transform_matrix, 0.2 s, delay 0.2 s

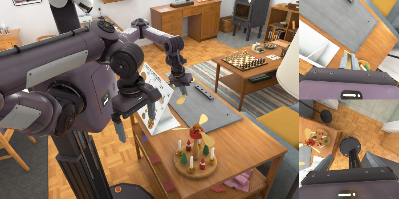R 292 -163 1242, 0 0 -100, -50 -87 0, 110. L 388 350 1025, 24 14 -96, 91 -39 17, 11. Base. Camera 462 -595 1651, -23 79 -57, 97 22 -9
right matrix: 0.867 -0.498 -0.002 0.292 -0.498 -0.867 -0.004 -0.163 0.000 0.004 -1.000 1.242; gripper: 0.110
left matrix: 0.349 0.906 0.238 0.388 0.911 -0.388 0.140 0.350 0.219 0.168 -0.961 1.025; gripper: 0.011
base: 0.000 0.000 0.000

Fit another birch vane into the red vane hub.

right matrix: 0.867 -0.498 -0.002 0.293 -0.498 -0.867 -0.003 -0.164 0.000 0.004 -1.000 1.242
left matrix: 0.354 0.904 0.238 0.406 0.908 -0.394 0.145 0.268 0.225 0.165 -0.960 1.045; gripper: 0.009
